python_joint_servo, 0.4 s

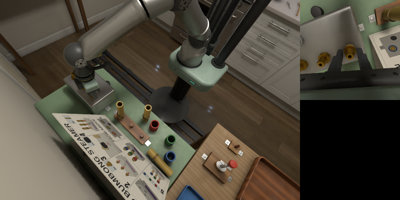R joints 7 40 -12 78 8 62 -5, 629 -145 122, 0 0 -100, 25 97 0, 33. Torso joints 510. Camera 759 230 713, -42 -26 -87, -68 73 11
arm.servo_j([0.114, 0.695, -0.201, 1.369, 0.144, 1.090, -0.088])
arm.gripper.move(0.033)
torso.move(0.510)

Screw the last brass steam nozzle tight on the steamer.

arm.servo_j([0.231, 0.688, -0.015, 1.367, 0.011, 1.086, -0.907])
